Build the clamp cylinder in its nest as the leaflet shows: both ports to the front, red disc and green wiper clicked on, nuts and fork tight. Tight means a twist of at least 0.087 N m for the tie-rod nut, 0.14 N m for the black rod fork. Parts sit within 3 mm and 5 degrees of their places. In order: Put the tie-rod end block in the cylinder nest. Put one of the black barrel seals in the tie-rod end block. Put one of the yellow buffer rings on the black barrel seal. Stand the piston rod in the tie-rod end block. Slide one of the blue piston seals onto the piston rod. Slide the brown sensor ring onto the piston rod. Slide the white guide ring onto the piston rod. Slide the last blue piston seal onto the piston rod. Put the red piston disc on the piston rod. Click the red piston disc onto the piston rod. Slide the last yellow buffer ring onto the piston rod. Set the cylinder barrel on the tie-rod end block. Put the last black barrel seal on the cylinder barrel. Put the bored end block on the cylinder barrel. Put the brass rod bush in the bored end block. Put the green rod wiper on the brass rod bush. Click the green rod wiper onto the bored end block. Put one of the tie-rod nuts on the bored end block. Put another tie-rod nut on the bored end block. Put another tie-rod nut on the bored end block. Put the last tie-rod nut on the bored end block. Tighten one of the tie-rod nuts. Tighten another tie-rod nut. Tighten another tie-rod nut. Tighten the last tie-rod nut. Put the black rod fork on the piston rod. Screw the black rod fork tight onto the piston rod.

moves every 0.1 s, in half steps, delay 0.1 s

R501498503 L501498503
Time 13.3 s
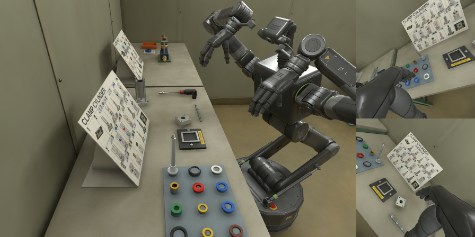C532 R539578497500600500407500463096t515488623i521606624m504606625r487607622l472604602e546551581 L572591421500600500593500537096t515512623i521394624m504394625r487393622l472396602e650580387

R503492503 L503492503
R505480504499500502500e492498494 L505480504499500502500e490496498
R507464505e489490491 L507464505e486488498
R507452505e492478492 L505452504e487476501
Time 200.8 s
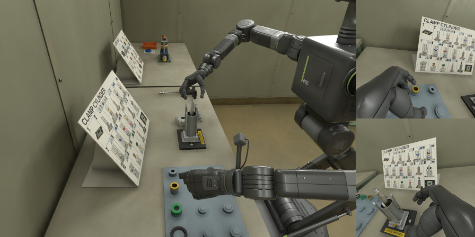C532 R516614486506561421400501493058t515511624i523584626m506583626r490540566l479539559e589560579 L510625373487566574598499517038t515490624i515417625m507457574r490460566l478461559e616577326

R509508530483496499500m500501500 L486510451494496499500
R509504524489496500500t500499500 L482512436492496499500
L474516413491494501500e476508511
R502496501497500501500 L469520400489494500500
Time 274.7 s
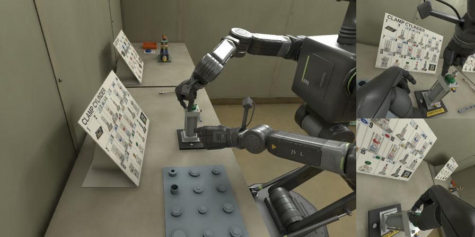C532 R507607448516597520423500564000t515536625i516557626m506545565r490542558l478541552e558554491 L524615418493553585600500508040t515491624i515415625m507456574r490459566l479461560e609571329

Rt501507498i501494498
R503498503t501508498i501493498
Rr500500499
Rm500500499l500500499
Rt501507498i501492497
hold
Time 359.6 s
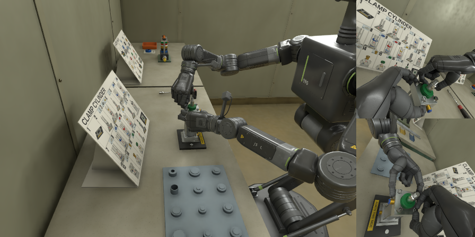C532 R506614459501600500455500411000t517538605i519558606m507543570r490540562l479539556e563593534 L513615448492534594600500508052t515486624i523419625m506419625r490457556l478458551e594598347

R504500500502618501500m500500497r500500497l500500498
R503500499500596500500t501504498i500496498m500500499r500500499
R501498498499552502500t500499500i499500500m500500502r500500502l500500501
R500500500502494501500t500499500i499501500r500500502
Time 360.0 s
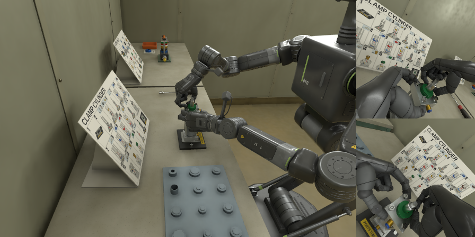C532 R506614459501600499408500461000t517538605i519557606m507543567r491540560l479539554e564596534 L513615448492534594600500508052t515486624i523419625m506419625r490457556l478458551e594597347

R500500500502436501500t500499500i499502500
R500500500501400498500
R498498499500386500500
R498498499500390500500
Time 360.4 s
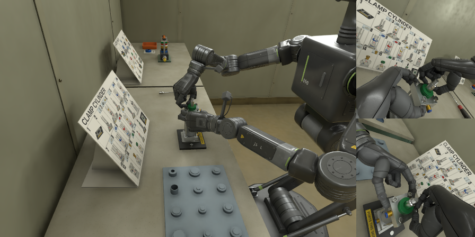C532 R506614459501600501434501425001t517536605i518559606m507543569r491540561l479539556e564595536 L513615448492534594600500508052t515486624i523419625m506419625r490457556l478458551e594598347

R501498498497404501500
R502498496497430501500t501500501i500502502m500500505r499500505l500500504
R503498499498464499500t501504499i500498500m500500504r499500504l500500503
R502498501500500500500t502509497i501494498m500501500r500501500l500500501
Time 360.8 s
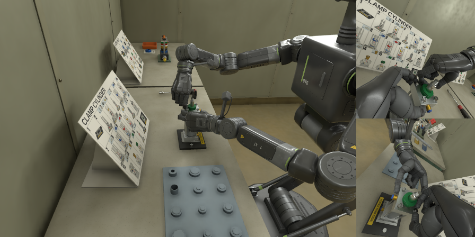C532 R506614459500600500487500401002t517535606i518560607m507543571r490540564l479539557e561591531 L513615448492534594600500508052t515486624i523419625m506419625r490457556l478458551e594598347

R502500501500536500500t502512494i502491495m500500497r500500497l501500497
R504500502500568500500r500500497l501501497
R504500502500594500500t501510495i501492496m500500497r500500497e520538519
R504500502502610501500m500500497r500500497l501501498
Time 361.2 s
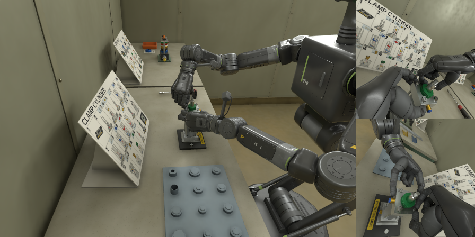C532 R506614459501600500458500409000t518538605i519558606m507543570r490540562l479540556e562592534 L513615448492534594600500508052t515486624i523419625m506419625r490457556l478458551e594598347

R504500500502618501500m500500497l500500498
R503498499500604500500t501505498i501495498m500500499r500500499l500500499
R501498498499564502500t500501500i500499500m500500501r500500501l500500501
R501500498500508500500t500499500i500501500m500500502
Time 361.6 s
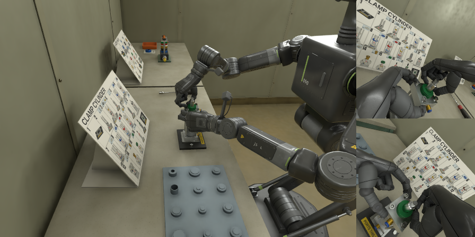C532 R506614460501600499409500459000t517538605i519558606m507543567r490540560l479540554e564597533 L513615448492534594600500508052t515486624i523419625m506419625r490457556l478458551e594597347

R500500500502448501500t500499500
R498500499500404500500r500500501
R498500499500388500500t501500500i500501500
R498498499498392499500t501501499
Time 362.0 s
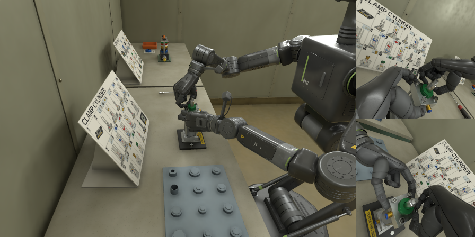C532 R506614459501600500432501427000t517536605i519559606m507543569r490540561l479540555e564596534 L513615448492534594600500508052t515486624i523419625m506419625r490457556l478458551e594598347

R499498497497404501500
R501498498497424501500t500499501i500498502m499500506r500500505l500499504
R503498499499456502500t500502500i500500501m500500505r500500504
R502498501500490500500t500507498i500496499m500500502r500500501l500499501
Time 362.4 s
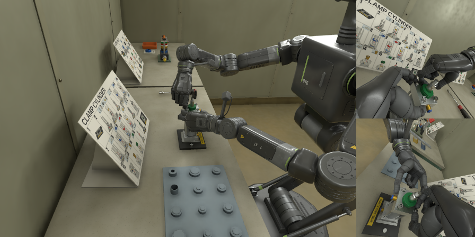C532 R506614459500600500486500401001t518535606i519559607m506543571r490540564l479540557e562592530 L513615448492534594600500508052t515486624i523419625m506419625r490457556l478458551e594598347

R501500503500530500500t501512495i501493496m500500497r500500497l501500497
R501500503500564500500i501492496l501501497
R504500502500590500500t501510495m500500497r500500497l501501498
R504500502501606498500i501492496m500500497r500500497l500501498
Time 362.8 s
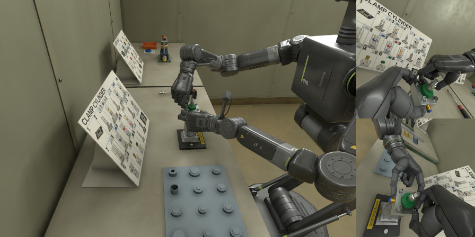C532 R506614459500600500461500408000t518538605i518558606m506543570r490540562l479540556e563593533 L513615448492534594600500508052t515486624i523419625m506419625r490457556l478458551e594598347

R504500500500616500500m500500497l500500498
R504500500502610501500t501507497i501494497
R503500499501572503500t500502499i500498499m500500501r500500501l500500501
R501500498500520500500t500499500i500501500m500500502
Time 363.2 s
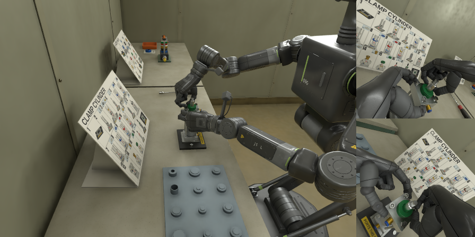C532 R506614460500600500409500458000t517538605i519558607m506543567r491540560l479540554e564596534 L513615448492534594600500508052t515486624i523419625m506419625r490457556l478458551e594598347

R501500498501458498500t501498500i500502500
R498500499501410498500t501499500r500500501
R498500499500390500500
R498498499499390502500
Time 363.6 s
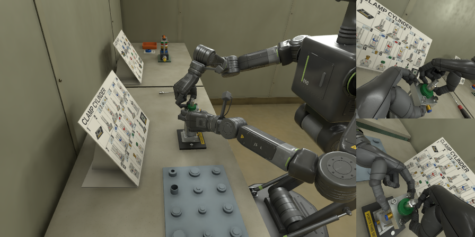C532 R506614459501600500429501429001t518536605i519559606m506543569r491540561l479540555e564595535 L513615448492534594600500508052t515486624i523419625m506419625r490457556l478458551e594598347

R501498498499400502500
R501498498497418501500
R501498498498450499500i499501501
hold
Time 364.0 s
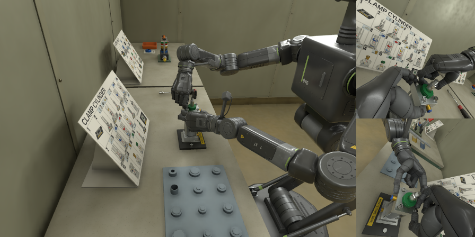C532 R506614459500600500485500401001t518535605i519560606m506543569r491540561l479540555e562591531 L513615448492534594600500508052t515486624i523419625m506419625r490457556l478458551e594598347

Rt499502500
hold
Rt499502499
R502500501t500499500i500497501m500500505r499500505l500499504
R504502502500498500500t501502499i500499500r499500504
R504502502500514500500t501506497i501495498m500501501r500501501l500499501
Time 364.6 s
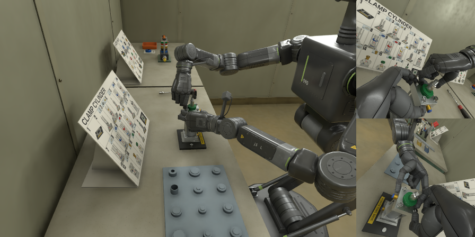C532 R506614459500600500488500401001t517535606i518560607m506543570r490540562l479540556e561591530 L513615448492534594600500508052t515486624i523419625m506419625r490457556l478458551e594598347

R504504502500542500500t502511495i502492496m500500497r500500497l501500497
R503502503502572501500i502492496r500500497l501501497
R503502503502596501500t502510495i501492496m500500497r500500497l501501498
R506502502502610501500m500500497r500500497l501501498
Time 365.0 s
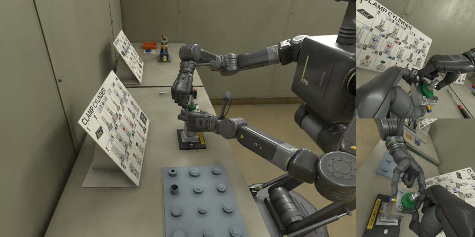C532 R506614459500600500464500407000t517537605i519558606m506543570r490540562l479539556e563593534 L513615448492534594600500508052t515486624i523419625m506419625r490457556l478458551e594598347

R506502502500618500500m500500497l500500498
R504502502500602500500t501505498i501495498m500500499r500500499l500500499
R503502499500558500500t500501500i501499500m500500502r500500501l500500501
R501502498502500501500t500499500i501501500
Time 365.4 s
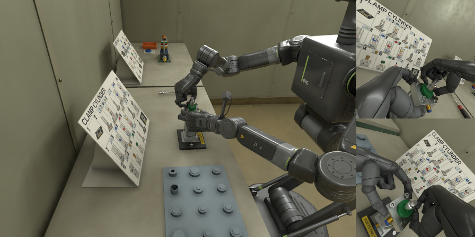C532 R506614459500600500410500456000t518537605i519558606m507543567r490540560l479540554e564596534 L513615448492534594600500508052t515486624i523419625m506419625r490457556l478458551e594598347

R500502500502442501500t500498500i500502500r500500502
R500502500501402498500t500499500r500500501
R497500501500386500500
R500500500498392499500
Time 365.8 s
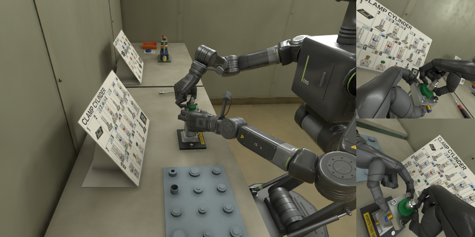C532 R506614459501600501426501433001t517535605i519559605m507543569r490540562l479540555e564595536 L513615448492534594600500508052t515486624i523419625m506419625r490457556l478458551e594598347

R501500498497404501500
R502500496497428501500t500499501i500498502m500500505r500500504l500499504
R503500499500458500500t500503500i499499501m500500504
R502502501500494500500t501508498i501496499m500501501r500501501l500500501
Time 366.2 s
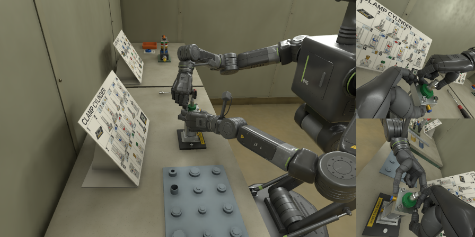C532 R506614459500600500483500402001t518535605i519559606m507543570r490540562l479540556e561591531 L513615448492534594600500508052t515486624i523419625m506419625r490457556l478458551e594598347

R501502503500532500500t501512494i501493496m500500497r500500497l501500497
R503502503500566500500l501501497
R503502503503592499500t501511495i501492496m500500497r500500497l501501498e521538518
R504502502503608499500m500500497r500500497l500500498
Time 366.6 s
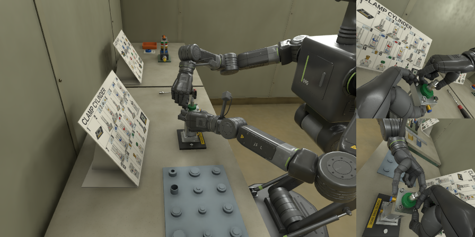C532 R506614459500600500467500406000t518537605i519558606m507543570r490540562l479540556e562592534 L513615448492534594600500508052t515486624i523419625m506419625r490457556l478458551e594598347

R504502502500618500500t501510495m500500497l500500498
R504502502499606502500t501506497i501495498m500500499l500500499
R502502501499568502500t500501499i500499499m500500501r500500501l500500501
R500502500502514501500t500499500i500501500m500500502
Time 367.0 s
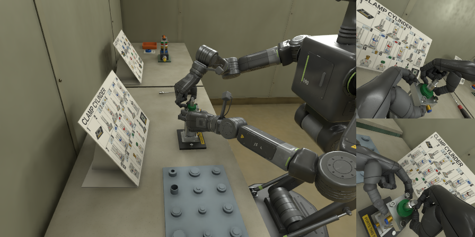C532 R506614459500600499412500453000t517538605i519558606m507543567r491540560l479540554e565598533 L513615448492534594600500508052t515486624i523419625m506419625r490457556l478458551e594597347

R500502500503452499500t501499500
R500500500503408499500t501499500r500500501
R500500500500390500500
R498502499498388499500
